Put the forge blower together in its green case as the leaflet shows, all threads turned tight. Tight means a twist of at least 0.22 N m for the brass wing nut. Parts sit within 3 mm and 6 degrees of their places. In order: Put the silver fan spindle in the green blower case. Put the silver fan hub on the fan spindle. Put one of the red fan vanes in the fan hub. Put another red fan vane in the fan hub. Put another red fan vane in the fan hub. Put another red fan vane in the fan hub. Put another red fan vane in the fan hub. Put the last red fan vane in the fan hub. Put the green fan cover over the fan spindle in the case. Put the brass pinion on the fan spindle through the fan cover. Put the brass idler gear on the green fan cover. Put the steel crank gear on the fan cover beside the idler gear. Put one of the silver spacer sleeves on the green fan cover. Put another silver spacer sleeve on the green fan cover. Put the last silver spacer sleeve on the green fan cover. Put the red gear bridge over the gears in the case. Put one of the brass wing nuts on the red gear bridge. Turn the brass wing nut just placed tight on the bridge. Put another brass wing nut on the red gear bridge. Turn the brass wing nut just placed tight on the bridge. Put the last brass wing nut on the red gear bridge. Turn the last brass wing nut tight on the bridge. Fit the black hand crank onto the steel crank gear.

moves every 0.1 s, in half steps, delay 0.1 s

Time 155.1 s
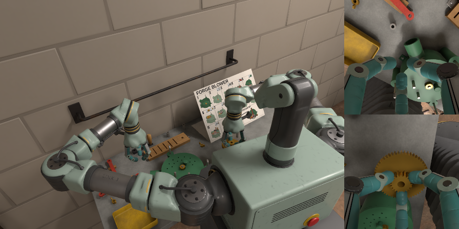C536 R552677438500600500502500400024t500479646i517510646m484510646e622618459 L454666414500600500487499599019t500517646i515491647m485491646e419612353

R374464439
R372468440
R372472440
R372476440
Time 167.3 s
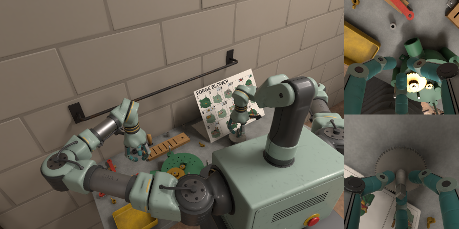C536 R572700480499600500425499434021t500481647i516509647m484509647e638632455 L454666414500600501487499599019t500517646i515491647m485491646e418612353

Rt500503499i497498499m503498499
Rt500508497i489494495m511494495
Rt500513493i483490490m517490490
R501492497t500508496i490494494m510494494
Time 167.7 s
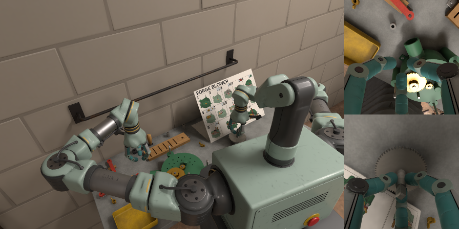C536 R572700480499600500425499434012t500485646i511507646m488507646e638632455 L454666414500600501487499599019t500517646i515491647m485491646e419612353

R501484497i492495495m509495495
R501474497t500506497
R500466500t500508496i491495494m510494494
R500460500i490494494
R499456498m511493494
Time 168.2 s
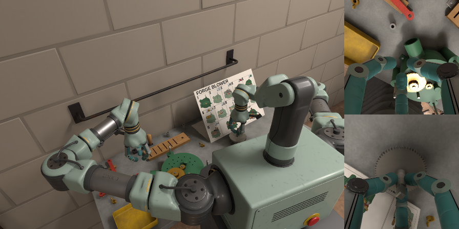C536 R572698480499600500425499434011t500485646i511506646m489507646e638630455 L454666414500600500487500599019t500517646i515491647m485491646e418612353

R501458497t500509496i489494494
R501460497
R501470497
hold
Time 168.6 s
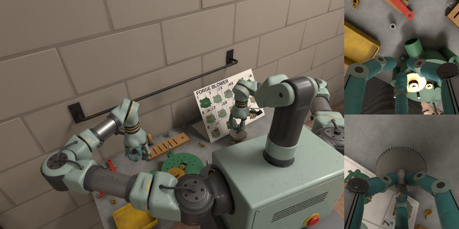C536 R572692480499600500425499434011t500485646i511506646m489506646e638627455 L454666414500600501487499599019t500517646i515491647m485491646e418612353

hold
Rt500508496i491494495m510494494
hold
Ri491495495m509494494
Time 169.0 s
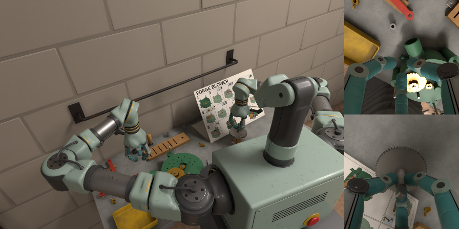C536 R572691480499600500425499434011t500485646i511506646m489506646e638626455 L454666414500600500487499599019t500517646i515491647m485491646e418612353

R499492498
R493476490m509494495
R483456478
R458440452
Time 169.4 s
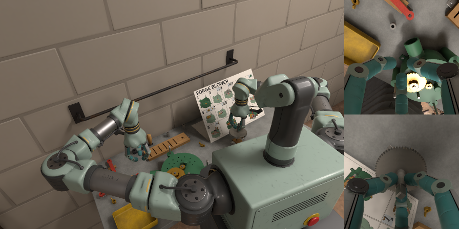C536 R572690480499600500425499434011t500485646i511506646m488507646e638626455 L454666414500600500487499599019t500517646i515491647m485491646e418612353

R433436427
R411438402
R395444386
R386448378500492500500
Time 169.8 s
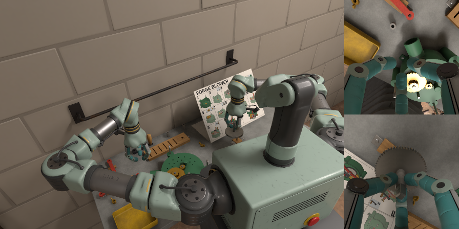C536 R563682471499600500425499434011t500485646i511506646m488507646e633622457 L454666414500600500487499599019t500517646i515491647m485491646e418612353

R386452377500482500500
R394456382500462500500
R403460392500444500500
R413464404500430500500
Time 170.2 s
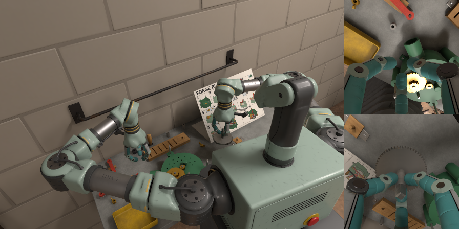C536 R545675453500600500431500428011t500485646i511506646m488507646e615619459 L454666414500600500487499599019t500517646i515491647m485491646e418612353

R422466411498424501500
R428468418498420501500
R431470421498420501500
R432470425501420502500
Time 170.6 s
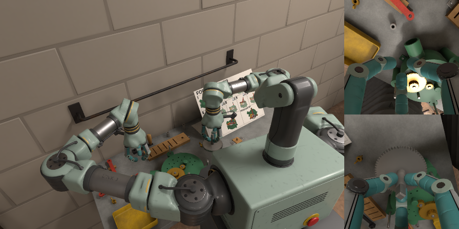C536 R531670438500600500463500407011t500485646i511506646m488507646e599614459 L454666414500600500487499599019t500517646i515491647m485491646e418612353

R432472425501420502500
R432472425501420502500
R432476423498420501500
R431484421498422501500
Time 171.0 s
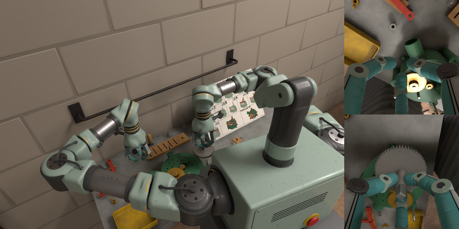C536 R520666427500600500506500400011t500485646i511506646m488507646e584609455 L454666414500600500487499599019t500517646i515491647m485491646e419612353

R431494421498424501500
R438514429501432502500
R448530441501440502500t500507496i492494495m509493494
R466544458501454502500
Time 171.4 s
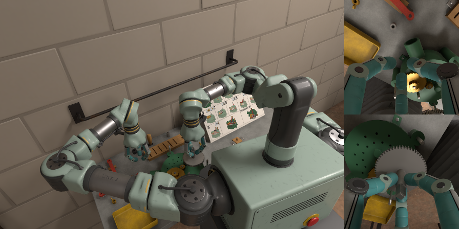C536 R509666415500600499547499411011t500485646i511506646m488507646e570606449 L454666414500600501487499599019t500517646i515491647m485491646e419612353

R481546474499468503500
R494534487499482503500t500509496i490494494m510493494
Rt500510495i489493493m512492493
R501504497500496500500i488493493
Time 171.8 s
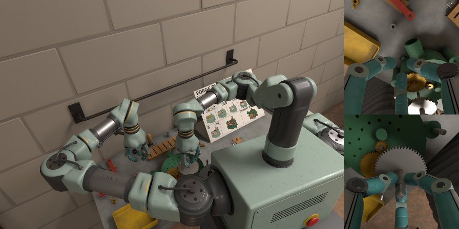C536 R504673410500600499564499423011t500485646i511506646m488506646e564610447 L454666414500600501487499599019t500517646i515491647m485491646e419612354

hold
hold
hold
hold
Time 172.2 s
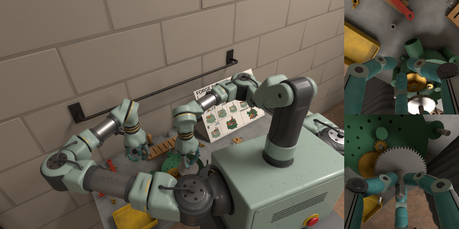C536 R504675409500600499566499424011t500485646i511505646m489506646e564610447 L454666414500600501487499599019t500517646i515491647m485491646e419612353

hold
R504492499
R504492501i489494494
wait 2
R504494499
hold
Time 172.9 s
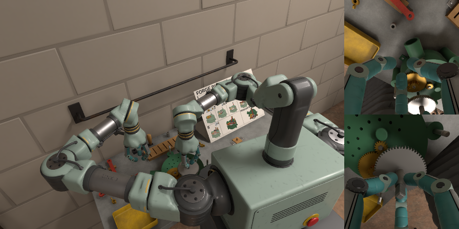C536 R504674410500600499565499424011t500485646i511506646m489506646e564610447 L454666414500600501487499599019t500517646i515491647m485491646e419612353

hold
R505498496
R505500494503498501500
R505504494
R505506494
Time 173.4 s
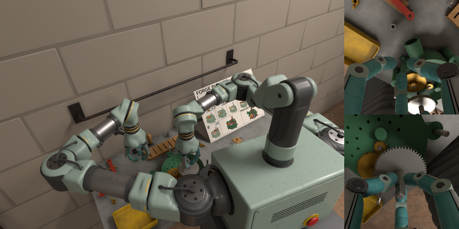C536 R504675410500600499566499425011t500485646i511506646m489506646e564611447 L454666414500600501487499599019t500517646i515491647m485491646e419612353

R503506497i490493494m511492493
R504506499
R502506499
R502504499
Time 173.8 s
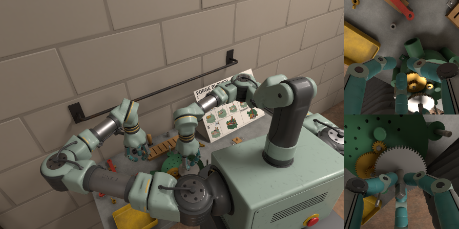C536 R504677409500600500566500425011t500485646i511505646m489506646e564611447 L454666414500600501487499599019t500517646i515491647m485491646e419612353

hold
R503498497
hold
hold
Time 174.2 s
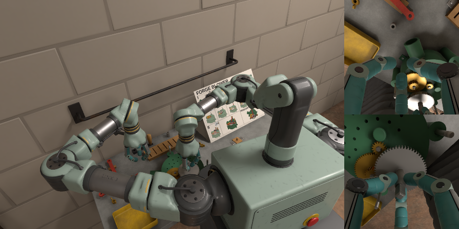C536 R504678409500600500566500425011t500485646i511505646m489506646e564612447 L454666414500600501487499599019t500517646i515491647m485491646e419612353

hold
hold
R502504499
R502516499499500498500
R502520499
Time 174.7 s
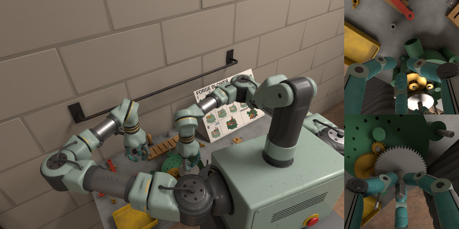C536 R504679409500600500566500425011t500485646i511505646m489506646e564613447 L454666414500600501487499599019t500517646i515491647m485491646e419612353

R502518499
R502510499500502500500
hold
hold
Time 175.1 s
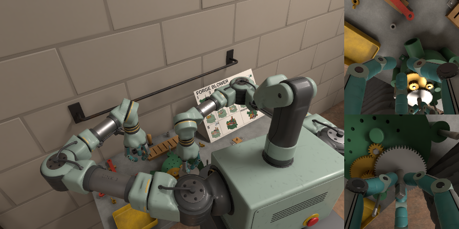C536 R504682409501600499566499425011t500485646i511505646m489506646e563615447 L454666414500600501487499599019t500517646i515491647m485491646e419612353

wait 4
R502496499
hold
hold
R501498497t500505498i495497497m505496497 L499498498t500507500i505497500m494497500
Rt500499500i499500500m501500500 L495504497
Rt500498500i501501500m499501500 L488524495500498500500t500505500
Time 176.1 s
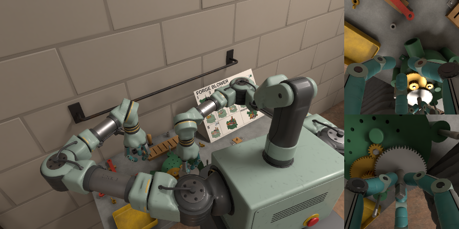C536 R504682409501600499565499424012t500484646i511506646m488506646e563615447 L454666414500600501487499599025t500521646i517490647m482490646e419612353

R502494499t500497500i502501500m497501500 L481548493500496500500
R502478499t500497500i503502500m496502500 L472576490500494500500i501499500
R502460499t500495500i507504500m494504500 L465596488500494500500
R504442499i506504500m494504500 L463610489500492500500
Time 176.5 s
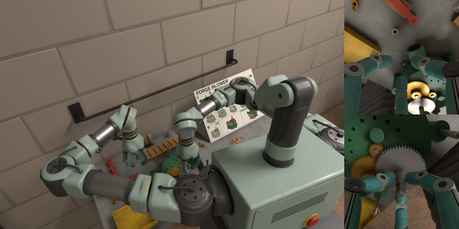C536 R504681409501600499565499424019t500481646i514507646m485508646e563615447 L450674413500600500485500599032t500524646i520488647m479488646e418615351

R504432499 L465614488500492500500
R504428499 L472608490
R504430499501500502500e505462496 L481594491500494500500
R503450497 L490576495
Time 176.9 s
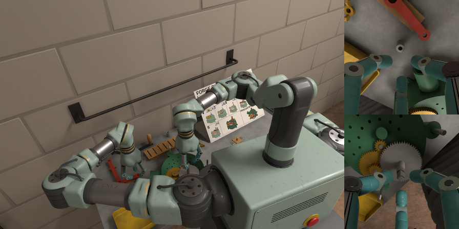C536 R504671409500600499565499424029t500477646i519511646m480511646e564608447 L444692412500600500481500598032t500524646i521488647m479488646e417623348

L497556497
L499534498
R502494499 L502516499
L502504499
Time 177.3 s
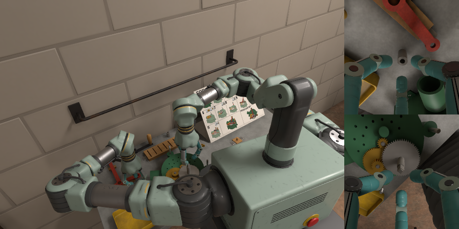C536 R504666409500600500565500424029t500477646i520511646m480511646e564605446 L443702412500600500480500598032t500524646i521488647m479488646e417628348

hold
hold
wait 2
L504512499
L504526499
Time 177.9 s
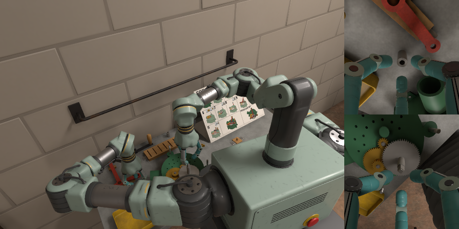C536 R504666409500600500565500424029t500477646i520511646m480511646e564605446 L443702412500600500480500598032t500524646i521488647m479488646e417629348

L504538499
L502538499
L502526499
hold
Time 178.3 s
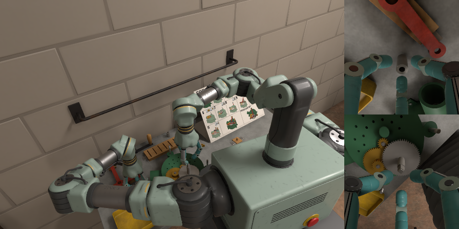C536 R504666409500600500565500424029t500477646i520511646m480511646e564605446 L444708412500600500480500598032t500524646i521488647m479488646e418631348

hold
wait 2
Lt500496500i495503500m504502500
hold
Lt500496500i495503500m504502500
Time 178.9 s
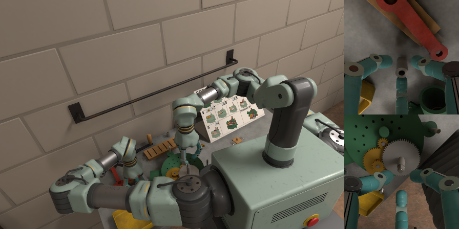C536 R504666409500600500565500424029t500477646i520511646m480511646e564605446 L443709412500600500480500598030t500523646i520488647m480489646e418632349

Lt500496500i495503500m504502500
Lt500496500i497502500m504502500
Lt500499500i499501499m501500500
Lt500496499i494504497m505503498
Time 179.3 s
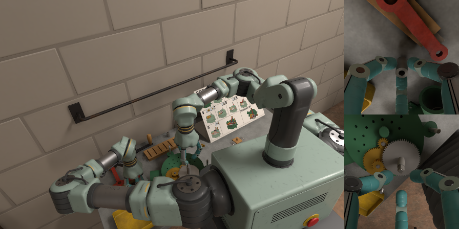C536 R504666409500600500565500424029t500477646i520511646m480511646e564605446 L443709412500600500480500598018t500518646i514492647m485491647e418632349

Lt500498500i499500500m502501500
Lt500497499i495503498m505503498
Lt500494497i491505495m509505495
L502494499t500493496i489506494m510506494
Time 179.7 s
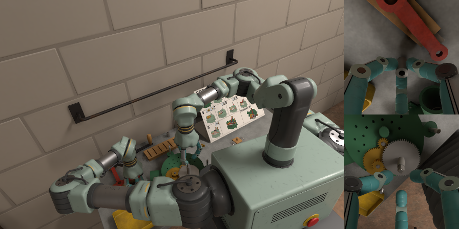C536 R504666409500600500565500424029t500477646i520511646m480511646e564605446 L443709412500600500480500598015t500516646i513493646m486492646e418632349

L502490499t500494497i491505495m508505496
L502482499
L502476499i490505495m509505496
L504472499t500494497m509505495
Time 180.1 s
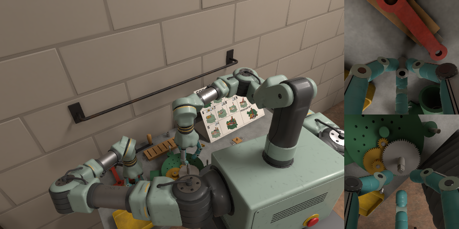C536 R504666409500600500565500424029t500477646i520511646m480511646e564605446 L443708412500600500480500598013t500515646i512494646m487493646e418632349

L504470499
L504474499
Lt500493497
Li489505494m510505495
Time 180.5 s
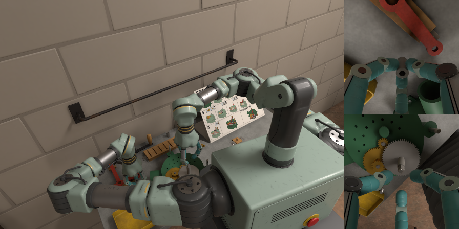C536 R504666409500600500565500424029t500477646i520511646m480511646e564605446 L444704412500600500480500598013t500515646i511494646m487493646e417630348

hold
hold
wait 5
L508474506500502500500
L517452514500504500500
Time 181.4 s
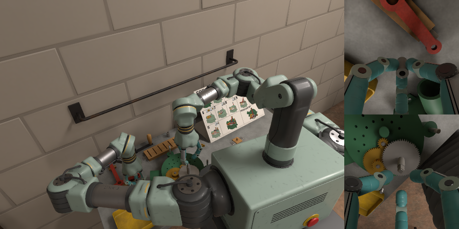C536 R504666409500600500565500424029t500477646i520511646m480511646e564605446 L444704412500600500480500598013t500515646i511494646m487493646e417630348

L537428530500508500500
L556418545500512500500
L576416562501514502500
L587418571501516502500
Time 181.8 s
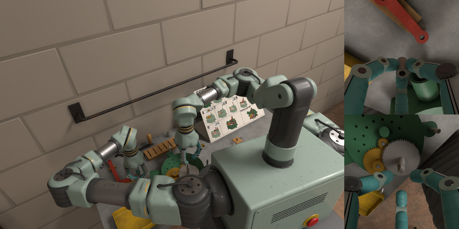C536 R504666409500600500565500424029t500477646i520511646m480511646e564605446 L448695415500600500483500599013t500515646i511494646m487493646e418626352

L594422578500518500500
L594424579500520500500
L594426579502520499500
L594426578502518499500
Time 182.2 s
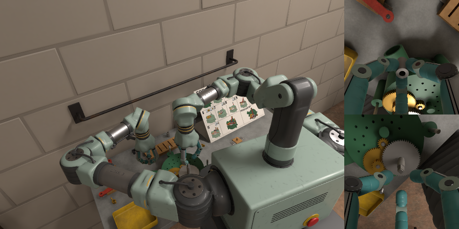C536 R504666409500600500565500424029t500477646i520511646m480511646e564605446 L461683427500600500493500600012t500515646i511494646m487493646e423621368

L590434572502516499500
L582444567500514500500
L569466554500510500500
L556486543500508500500
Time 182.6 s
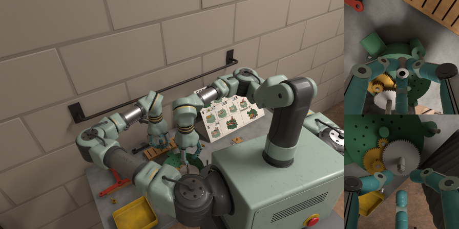C536 R504666409500600500565500424029t500477646i520511646m480511646e564605446 L475673439500600501502499600012t500515646i511494646m487493646e432615384

L536508527
L521520514502504499500
L510520505
hold
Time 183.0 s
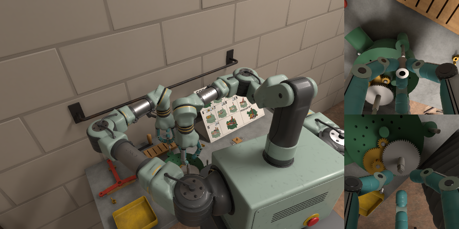C536 R504666409500600500565500424029t500477646i520511646m480511646e564605446 L482673445500600500506500600012t500515646i511494646m487493646e437615390

hold
hold
hold
L501500497
L501504497498500501500
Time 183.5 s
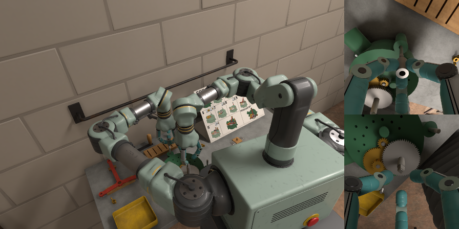C536 R504666409500600500565500424029t500477646i520511646m480511646e564605446 L482675445501600501506499600012t500515646i511494646m487493646e437616391

L501506497
L501508497
L502510499
L502510499
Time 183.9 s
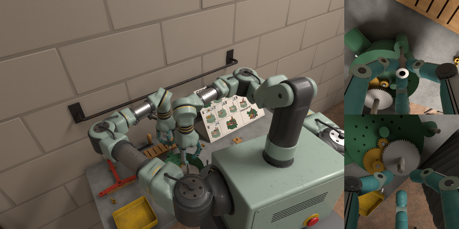C536 R504666409500600500565500424029t500477646i520511646m480511646e564605446 L482676445501600500506500600012t500515646i511494646m487493646e437617391

L502508499
L502506499
hold
L503502497
